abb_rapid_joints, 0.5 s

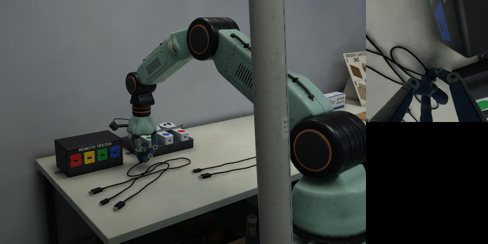R joints -5 47 67 -1 57 59, 610 56 32, 0 0 -100, 60 -80 0, 16, tips 0 28 102, 9 8 147, -9 2 145. Torso joints 258. Base. Camera -467 661 525, 78 -56 -29, -58 -82 1
MoveAbsJ [-5.1,47.3,67.2,-0.8,56.8,58.9], vmax, fine, tool0;
g_MoveTo 16.2;
Set_thumb [0.0,28.1,102.0];
Set_index [8.6,7.6,146.7];
Set_middle [-8.6,1.5,145.5];
Set_torso [258.3];
Set_base [0.0,0.0,0.0];

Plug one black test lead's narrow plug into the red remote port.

MoveAbsJ [-5.1,46.1,66.9,-0.8,58.2,58.8], vmax, fine, tool0;
g_MoveTo 4.4;
Set_thumb [0.0,28.3,102.6];
Set_index [3.3,-1.1,143.6];
Set_middle [-6.2,10.3,146.6];
Set_base [-0.1,-0.1,0.0];
